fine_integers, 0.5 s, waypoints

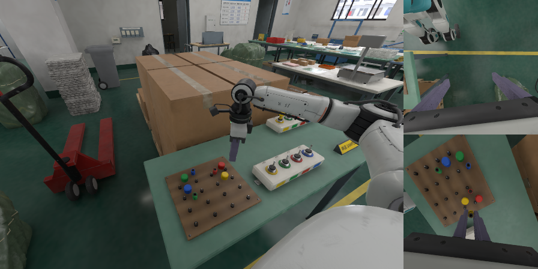R 432 -401 103, 1 0 -100, 70 -71 1, 17. L 417 342 281, 0 0 -100, 0 100 0, 128. Base. Camera 142 -50 528, 66 -46 -59, -58 -82 0
43199,-40104,10349,29021,11881,166,1671,41738,34162,28068,9,-31415,31,12800,0,0,0

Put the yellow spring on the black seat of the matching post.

34586,-50361,12602,29048,11875,74,1077,41720,34185,28052,9,-31419,14,12800,-3,0,2
